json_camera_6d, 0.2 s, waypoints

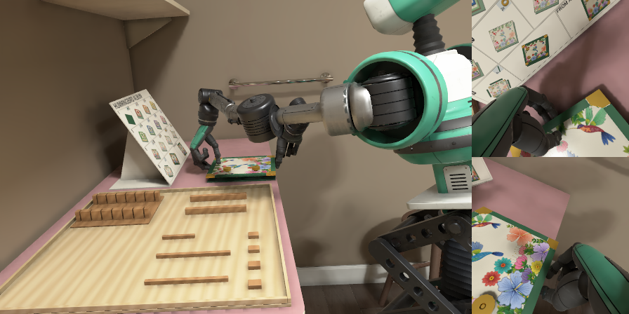R 136 19 1294, -23 93 27, 7 -26 96, 4, tips 14 33 124, 15 61 126, 6 43 74, -10 40 66, -21 39 59. L -76 20 1312, 48 85 21, 87 -45 -19, 21, tips 15 -29 124, 24 -65 125, 6 -65 125, -10 -40 66, -21 -39 59. Base. Camera 385, -7 -96 -26
{"right": {"position": [0.136, 0.019, 1.294], "rotation": [-0.970, -0.243, 0.004, 0.070, -0.262, 0.963], "gripper": 0.004, "thumb": [0.014, 0.033, 0.124], "index": [0.015, 0.061, 0.126], "middle": [0.006, 0.043, 0.074], "ring": [-0.010, 0.040, 0.066], "little": [-0.021, 0.039, 0.059]}, "left": {"position": [-0.076, 0.020, 1.312], "rotation": [0.068, -0.276, 0.959, 0.874, -0.446, -0.190], "gripper": 0.021, "thumb": [0.015, -0.029, 0.124], "index": [0.024, -0.065, 0.125], "middle": [0.006, -0.065, 0.125], "ring": [-0.010, -0.040, 0.066], "little": [-0.021, -0.039, 0.059]}, "base": [0.000, 0.000, 0.000]}

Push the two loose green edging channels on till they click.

{"right": {"position": [0.132, 0.018, 1.293], "rotation": [-0.970, -0.244, 0.003, 0.069, -0.262, 0.963], "gripper": 0.005, "thumb": [0.016, 0.032, 0.124], "index": [0.016, 0.061, 0.125], "middle": [0.006, 0.043, 0.074], "ring": [-0.010, 0.040, 0.066], "little": [-0.021, 0.039, 0.059]}, "left": {"position": [-0.075, 0.019, 1.311], "rotation": [0.068, -0.276, 0.959, 0.874, -0.448, -0.190], "gripper": 0.020, "thumb": [0.015, -0.028, 0.125], "index": [0.023, -0.065, 0.125], "middle": [0.007, -0.064, 0.125], "ring": [-0.010, -0.040, 0.065], "little": [-0.022, -0.039, 0.059]}, "base": [0.000, 0.000, 0.000]}
